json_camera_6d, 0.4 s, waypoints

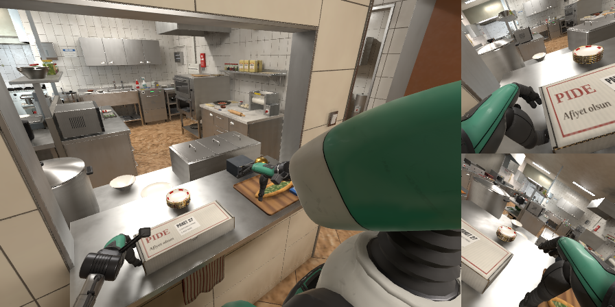R 72 124 776, -38 73 57, -62 -65 43, 96, tips 15 -12 123, 22 106 124, 4 107 125, -13 106 122, -28 104 102. L -305 321 658, 17 68 72, 66 46 -59, 50, tips 15 -14 124, 24 -79 125, 6 -80 125, -10 -40 66, -21 -39 60. Base. Camera 606, 0 -91 -42
{"right": {"position": [0.072, 0.124, 0.776], "rotation": [-0.687, 0.188, -0.702, -0.620, -0.654, 0.433], "gripper": 0.096, "thumb": [0.015, -0.012, 0.123], "index": [0.022, 0.106, 0.124], "middle": [0.004, 0.107, 0.125], "ring": [-0.013, 0.106, 0.122], "little": [-0.028, 0.104, 0.102]}, "left": {"position": [-0.305, 0.321, 0.658], "rotation": [0.731, -0.573, 0.371, 0.662, 0.463, -0.589], "gripper": 0.050, "thumb": [0.015, -0.014, 0.124], "index": [0.024, -0.079, 0.125], "middle": [0.006, -0.080, 0.125], "ring": [-0.010, -0.040, 0.066], "little": [-0.021, -0.039, 0.060]}, "base": [0.000, 0.000, 0.000]}

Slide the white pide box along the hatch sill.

{"right": {"position": [0.072, 0.125, 0.776], "rotation": [-0.687, 0.187, -0.702, -0.620, -0.654, 0.433], "gripper": 0.096, "thumb": [0.015, -0.012, 0.123], "index": [0.022, 0.106, 0.124], "middle": [0.004, 0.107, 0.126], "ring": [-0.013, 0.107, 0.122], "little": [-0.028, 0.104, 0.102]}, "left": {"position": [-0.280, 0.314, 0.674], "rotation": [0.737, -0.570, 0.363, 0.656, 0.472, -0.589], "gripper": 0.050, "thumb": [0.015, -0.014, 0.124], "index": [0.024, -0.080, 0.125], "middle": [0.006, -0.080, 0.125], "ring": [-0.010, -0.040, 0.066], "little": [-0.021, -0.039, 0.059]}, "base": [0.000, 0.000, -0.001]}
